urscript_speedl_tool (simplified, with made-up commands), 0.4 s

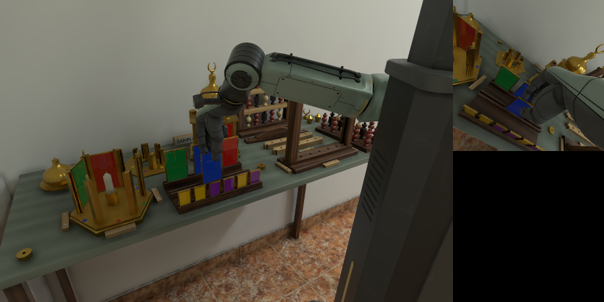R -40 313 646, 0 100 0, -47 0 88, 18, tips 19 37 149, 31 75 150, 8 75 150, -13 48 79. Base. Camera 423, 0 43 90, 100 1 0

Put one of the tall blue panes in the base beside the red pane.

speedl(in_tool([0.000, 0.000, 0.001, 0.00, 0.00, 0.00]), a=5)
rq_move(237)
set_thumb([0.000, 0.013, 0.000])
set_index([-0.001, -0.015, 0.000])
set_middle([0.000, -0.015, 0.000])
set_ring([0.000, 0.000, 0.000])
set_base([0.000, 0.000, 0.000])
